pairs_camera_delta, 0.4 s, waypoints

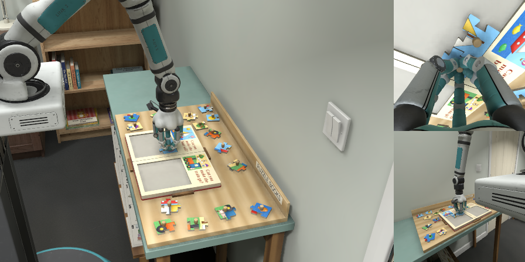R -99 51 1549, -2 85 53, 98 11 -15, 7, tips 0 -10 147, 11 -3 147, 7 10 146, -7 10 147, -10 -3 147. Base. Camera 911, 1 -85 -53

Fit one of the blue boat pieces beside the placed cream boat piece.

position x=+0 y=+0 z=-1 grip=+3 thumb thumb_x=+0 thumb_y=-2 thumb_z=+0 index index_x=+2 index_y=-1 index_z=+0 middle middle_x=+1 middle_y=+2 middle_z=-1 ring ring_x=-1 ring_y=+2 ring_z=-1 little little_x=-1 little_y=+0 little_z=+0 | base forward=+0 left=+0 turn_left=+0.0
